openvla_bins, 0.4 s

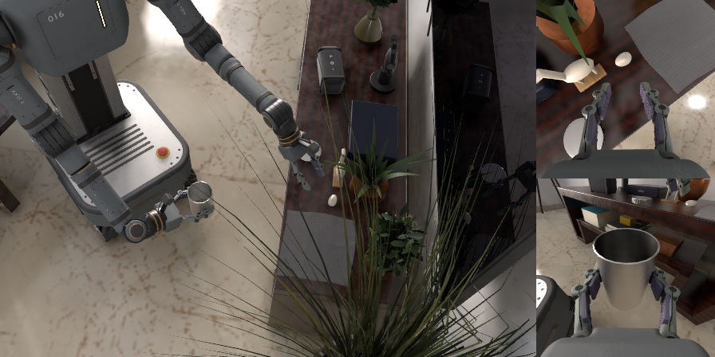R -195 64 1580, 77 -35 53, 59 72 -37, 68. L 128 -2 1534, 45 74 51, -67 65 -35, 50. Camera 1810, 4 -48 -88

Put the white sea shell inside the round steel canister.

128 128 128 128 128 128 132 135 142 121 123 105 74 120
